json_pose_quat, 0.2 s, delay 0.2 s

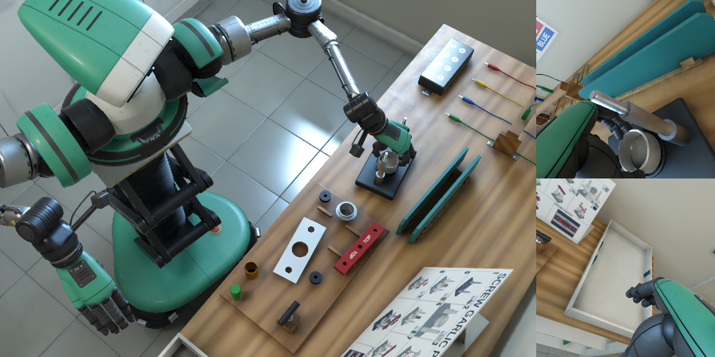R 457 -300 1168, 0 0 -100, 100 0 0, 96, tips 15 -12 123, 21 106 124, 4 106 125, -13 107 122, -28 104 102. L 515 471 937, -8 13 -99, -85 -53 1, 47, tips 15 -13 124, 24 -76 126, 6 -74 125, -10 -43 56, -22 -42 51. Base. Camera 935 -289 2223, -39 32 -86, 65 76 -2
{"right": {"position": [0.457, -0.300, 1.168], "rotation": [0.000, -0.707, -0.707, 0.000], "gripper": 0.096, "thumb": [0.015, -0.012, 0.123], "index": [0.021, 0.106, 0.124], "middle": [0.004, 0.106, 0.125], "ring": [-0.013, 0.107, 0.122], "little": [-0.028, 0.104, 0.102]}, "left": {"position": [0.515, 0.471, 0.937], "rotation": [0.035, -0.871, 0.486, 0.068], "gripper": 0.047, "thumb": [0.015, -0.013, 0.124], "index": [0.024, -0.076, 0.126], "middle": [0.006, -0.074, 0.125], "ring": [-0.010, -0.043, 0.056], "little": [-0.022, -0.042, 0.051]}, "base": [0.000, 0.000, 0.000]}

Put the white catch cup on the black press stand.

{"right": {"position": [0.457, -0.299, 1.168]}, "left": {"position": [0.515, 0.471, 0.934], "rotation": [0.035, -0.871, 0.485, 0.068], "gripper": 0.032, "thumb": [0.016, -0.032, 0.121], "index": [0.023, -0.066, 0.124], "middle": [0.006, -0.067, 0.123], "little": [-0.021, -0.041, 0.051]}}
